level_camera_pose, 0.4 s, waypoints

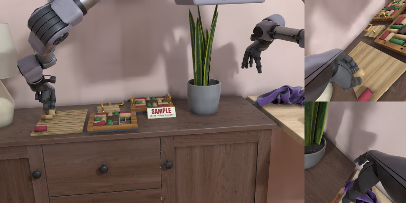R 433 314 1485, -2 100 0, -28 0 96, 96, tips 15 -12 123, 26 105 124, 5 106 125, -16 106 122, -40 102 103. L -428 416 1291, -4 100 -1, -9 -1 -100, 17, tips 15 -29 124, 22 -61 125, 5 -61 124, -11 -40 59, -27 -38 54. Base. Camera 499, -1 29 96, 100 3 0
R608578621498600500472500596096t500500500i500500500m500500500r500500500l500500500 L393604573496600499491499400017t500500500i500500500m500500500r500500500l500500500 B500500500

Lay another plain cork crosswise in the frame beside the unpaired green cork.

L407600572492600500461497408002t501489498i499506498m500505498r500499498l500499498
